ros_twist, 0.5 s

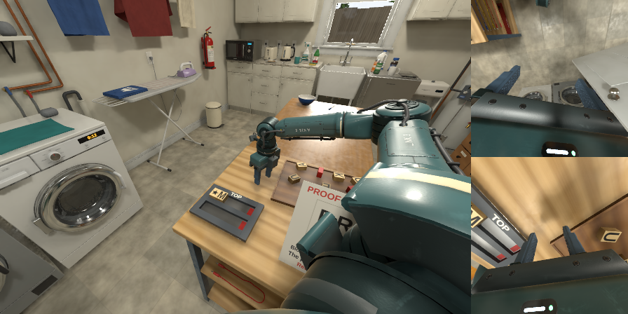R 414 -457 70, 0 0 -100, 2 -100 0, 52. L 430 263 388, 0 0 -100, 0 100 0, 110. Base. Head -40 36. Camera 96 -56 531, 62 -52 -59, -64 -77 0

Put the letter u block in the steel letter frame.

right_twist: {linear: {x: -0.087, y: -0.224, z: -0.002}, angular: {x: 0.00, y: 0.01, z: -0.50}}
right_gripper: {position: 0.052}
left_twist: {linear: {x: 0.000, y: 0.000, z: 0.000}, angular: {x: 0.00, y: 0.00, z: 0.00}}
left_gripper: {position: 0.110}
cmd_vel: {linear: {x: 0.000, y: 0.000}, angular: {z: 0.000}}
head: {pan: 0.00, tilt: 0.00}
